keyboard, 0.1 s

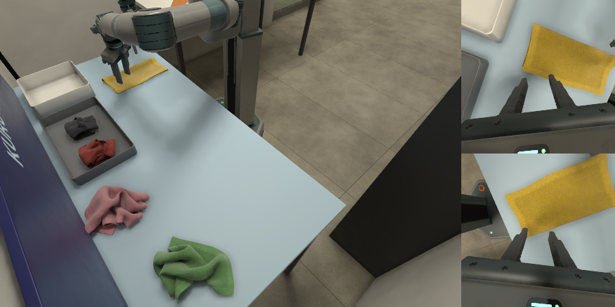R -438 682 1193, 5 100 -7, -97 4 -23, 51. L -473 682 974, -16 97 18, 34 -12 93, 51. Base. Camera 765, 0 79 62, 100 0 0

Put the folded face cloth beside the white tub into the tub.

R> a7 f1 s6 k1 q4 L> d5 f2 w8 e3
